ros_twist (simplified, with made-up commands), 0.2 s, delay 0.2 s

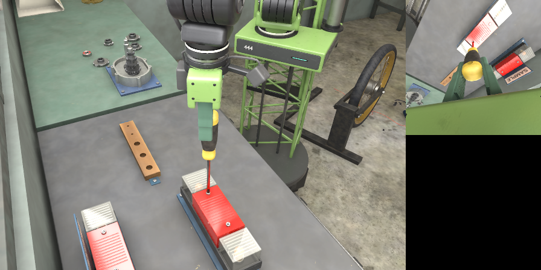R 985 163 1179, 0 0 -100, 92 39 0, 30. Base. Camera 1406 380 1566, -68 -36 -64, -47 88 0

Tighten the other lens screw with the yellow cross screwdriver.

twist: {linear: {x: 0.000, y: 0.000, z: 0.000}, angular: {x: 0.00, y: 0.00, z: 0.00}}
gripper: {position: 0.021}
cmd_vel: {linear: {x: 0.000, y: 0.000}, angular: {z: 0.00}}
